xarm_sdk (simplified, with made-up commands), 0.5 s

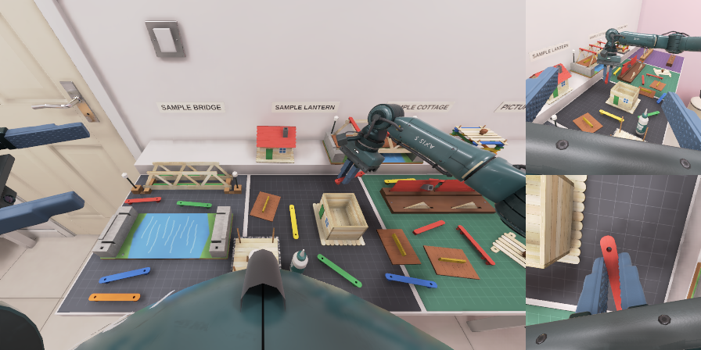R 524 -258 72, -8 22 -97, 93 36 0, 13. L 278 228 363, 44 -89 -7, -89 -43 -12, 110. Base. Head 0 46. Camera 110 0 515, 69 0 -72, 0 -100 0
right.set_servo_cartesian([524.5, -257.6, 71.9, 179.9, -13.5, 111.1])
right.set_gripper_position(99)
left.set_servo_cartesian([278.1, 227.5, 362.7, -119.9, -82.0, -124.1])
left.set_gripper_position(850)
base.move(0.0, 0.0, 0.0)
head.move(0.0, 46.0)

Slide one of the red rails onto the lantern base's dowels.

right.set_servo_cartesian([466.6, -169.6, 124.4, 180.5, -13.6, 103.5])
right.set_gripper_position(60)
left.set_servo_cartesian([278.0, 227.6, 362.7, -119.9, -82.0, -124.1])
base.move(-0.2, 0.0, 0.0)
